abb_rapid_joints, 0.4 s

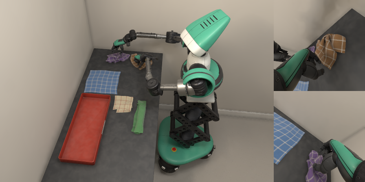R joints 55 49 -40 86 45 -60 25, 651 -314 971, 17 1 -98, 98 1 17, 28, tips 15 17 124, 15 76 126, 6 43 75, -10 40 65, -21 39 59. L joints 73 -6 -86 76 41 -52 16, 457 -258 896, 27 1 -96, -36 93 -9, 9, tips 15 -30 124, 15 -64 126, 6 -44 74, -10 -41 66, -22 -39 60. Torso joints 277. Base. Camera 272 1253 2229, 9 -67 -74, -99 -13 0
T_ROB_R: MoveAbsJ [54.7,49.3,-40.1,86.3,45.1,-60.0,24.6], vmax, fine, tool0;
T_ROB_R: g_MoveTo 28.0;
T_ROB_R: Set_thumb [15.0,16.8,124.4];
T_ROB_R: Set_index [15.2,76.3,125.6];
T_ROB_R: Set_middle [6.5,43.4,74.5];
T_ROB_R: Set_ring [-9.5,40.4,65.4];
T_ROB_R: Set_little [-21.4,38.8,59.5];
T_ROB_L: MoveAbsJ [72.5,-5.7,-86.2,76.2,41.3,-52.4,16.3], vmax, fine, tool0;
T_ROB_L: g_MoveTo 9.4;
T_ROB_L: Set_thumb [14.8,-29.6,124.5];
T_ROB_L: Set_index [15.0,-64.5,125.5];
T_ROB_L: Set_middle [6.1,-43.5,74.2];
T_ROB_L: Set_ring [-9.6,-40.5,65.8];
T_ROB_L: Set_little [-21.5,-38.8,59.7];
Set_torso [276.6];
Set_base [0.0,0.0,0.0];

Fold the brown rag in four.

T_ROB_R: MoveAbsJ [54.8,49.3,-40.1,86.3,45.2,-60.0,24.6], vmax, fine, tool0;
T_ROB_R: Set_thumb [14.9,17.1,124.3];
T_ROB_R: Set_index [15.2,76.1,125.6];
T_ROB_R: Set_middle [6.5,43.4,74.6];
T_ROB_R: Set_ring [-9.5,40.4,65.5];
T_ROB_R: Set_little [-21.2,38.8,59.5];
T_ROB_L: MoveAbsJ [71.6,-8.9,-86.1,73.3,35.5,-54.9,28.1], vmax, fine, tool0;
T_ROB_L: g_MoveTo 19.0;
T_ROB_L: Set_thumb [15.7,-21.5,124.5];
T_ROB_L: Set_index [15.2,-72.4,125.5];
T_ROB_L: Set_middle [6.0,-43.5,73.4];
T_ROB_L: Set_ring [-9.6,-40.6,66.0];
T_ROB_L: Set_little [-21.4,-38.7,59.6];
Set_base [0.1,-0.2,0.0];
